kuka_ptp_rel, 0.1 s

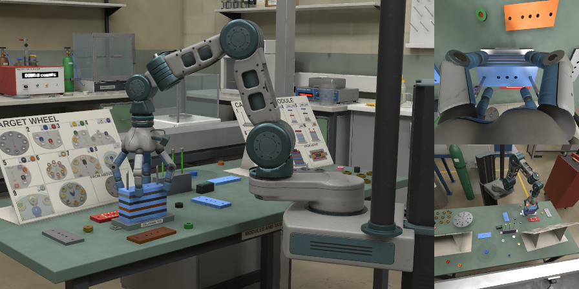R joints -16 12 9 113 0 58 -11, 558 68 962, 0 0 -100, 97 25 0, 101, tips 0 -60 157, 60 0 158, 0 60 158, -60 0 158. Torso joints 581. Base. Camera -112 1550 1342, 30 -94 -16, -95 -30 1

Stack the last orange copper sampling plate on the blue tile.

PTP_REL {A1 0.08, A2 -0.13, A3 -0.93, A4 -1.36, A5 0.01, A6 2.30, A7 0.04}
GRIP(100.2)
